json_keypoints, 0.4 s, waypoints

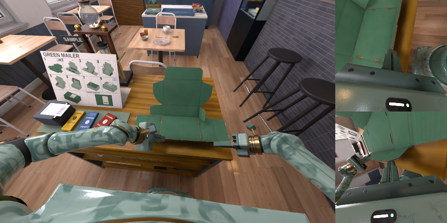R 353 -193 861, 15 79 -60, 1 -61 -80, 0. L 359 55 854, 28 -63 -72, -94 -3 -34, 3. Base. Head 6 53. Camera 148 7 1345, 60 6 -80, 10 -100 0
{"right": {"points": [334.8, -287.3, 932.3, 353.2, -186.8, 868.6, 353.4, -198.9, 852.7]}, "left": {"points": [324.9, 130.4, 940.8, 347.9, 54.5, 850.0, 369.2, 55.2, 857.7]}, "base": [0.0, 0.0, 0.000], "head": [0.099, 0.920]}

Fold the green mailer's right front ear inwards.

{"right": {"points": [334.8, -287.2, 930.4, 353.3, -185.4, 868.4, 353.6, -200.5, 848.6]}, "left": {"points": [325.6, 130.0, 939.4, 348.6, 54.6, 848.3, 367.5, 55.1, 854.9]}, "base": [-0.1, 0.0, 0.000]}
